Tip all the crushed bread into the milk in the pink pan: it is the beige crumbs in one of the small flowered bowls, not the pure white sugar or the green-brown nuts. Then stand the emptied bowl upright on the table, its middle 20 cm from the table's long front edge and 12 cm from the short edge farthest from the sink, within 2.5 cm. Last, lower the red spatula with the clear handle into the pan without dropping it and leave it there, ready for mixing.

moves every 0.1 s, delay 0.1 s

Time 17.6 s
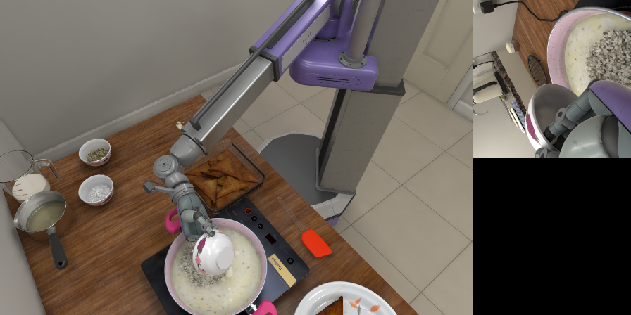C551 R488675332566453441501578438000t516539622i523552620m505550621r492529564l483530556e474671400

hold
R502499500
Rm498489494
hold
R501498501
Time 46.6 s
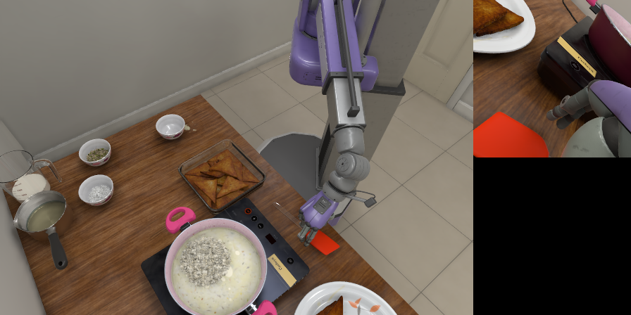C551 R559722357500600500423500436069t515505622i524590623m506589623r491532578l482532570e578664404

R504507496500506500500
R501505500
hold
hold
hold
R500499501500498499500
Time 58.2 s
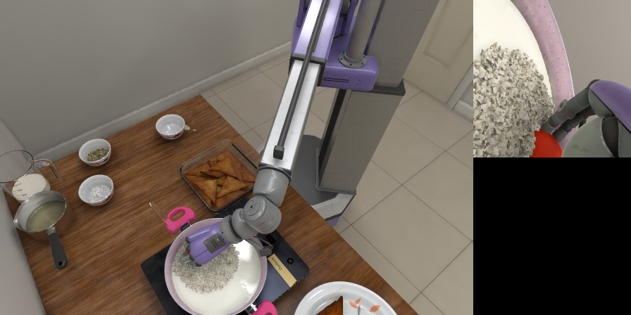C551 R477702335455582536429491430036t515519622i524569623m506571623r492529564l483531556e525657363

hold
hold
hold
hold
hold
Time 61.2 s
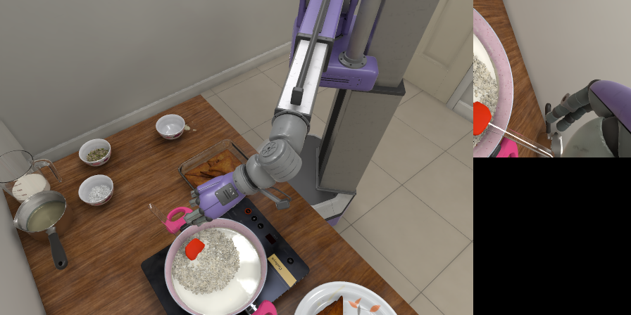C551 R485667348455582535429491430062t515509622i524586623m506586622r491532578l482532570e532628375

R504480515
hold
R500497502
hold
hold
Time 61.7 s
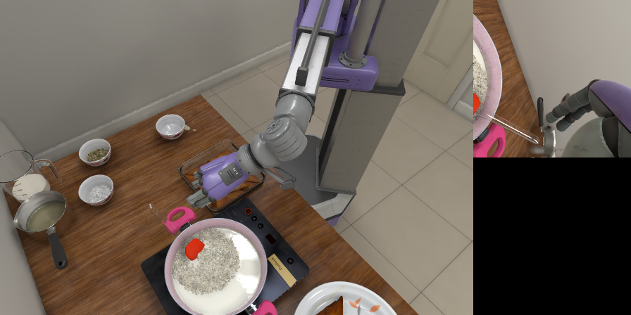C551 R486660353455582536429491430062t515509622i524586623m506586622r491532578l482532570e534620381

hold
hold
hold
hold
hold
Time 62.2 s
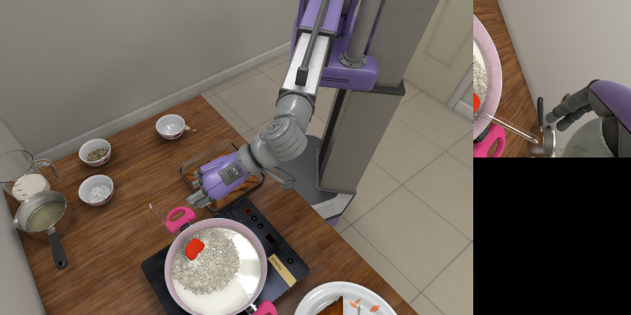C551 R486660353455582536429491430062t515509622i524586623m506586622r491532578l482532570e534620381

hold
hold
hold
hold
hold
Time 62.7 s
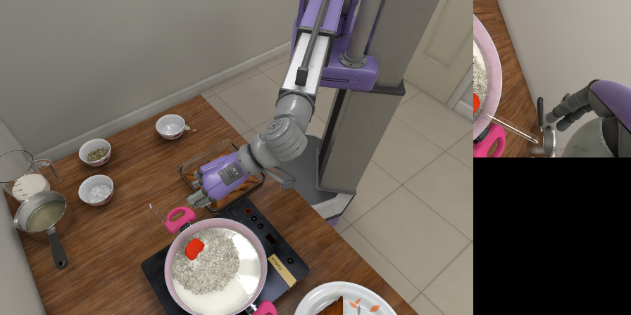C551 R486660353455582536429491430062t515509622i524586623m506586622r491532578l482532570e534620381

hold
hold
hold
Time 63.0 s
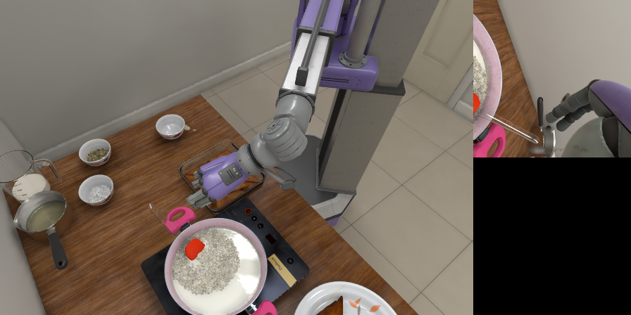C551 R486660353455582536429491430062t515509622i524586623m506586622r491532578l482532570e534620381

hold
hold
hold
hold
hold
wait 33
done
